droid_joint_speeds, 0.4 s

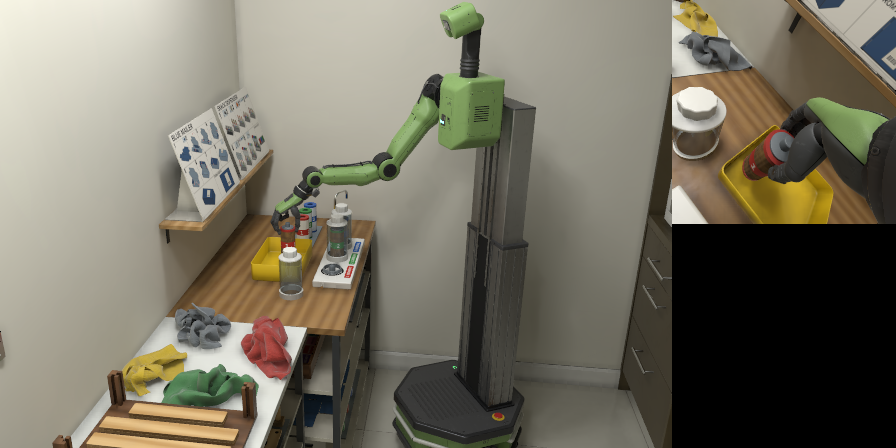R joints 31 4 62 -56 6, 659 -205 197, 0 0 -100, 99 -13 0, 47, tips 15 12 124, 24 75 125, 6 73 125, -10 42 56. Torso joints 939. Base. Camera 1221 2078 1141, -29 -88 -37, -95 32 -1

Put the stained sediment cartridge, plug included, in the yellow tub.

[0.14, -0.02, -0.79, 0.65, -0.03, 0.67, 0.000, 0.000, 0.000, 0.000, 0.000, 0.000, 0.000, 0.000, 0.000, 0.000, 0.000, 0.000, 0.000, 0.000, 0.000, 0.000]
